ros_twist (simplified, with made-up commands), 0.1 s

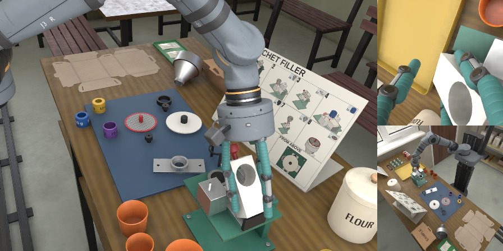R 575 -387 196, -4 -46 -89, -82 52 -23, 61. Base. Camera 206 -679 710, 45 66 -60, 85 -52 7

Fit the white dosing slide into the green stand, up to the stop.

twist: {linear: {x: 0.000, y: 0.025, z: 0.075}, angular: {x: -0.38, y: 0.00, z: 0.08}}
gripper: {position: 0.052}
cmd_vel: {linear: {x: 0.000, y: 0.000}, angular: {z: 0.00}}
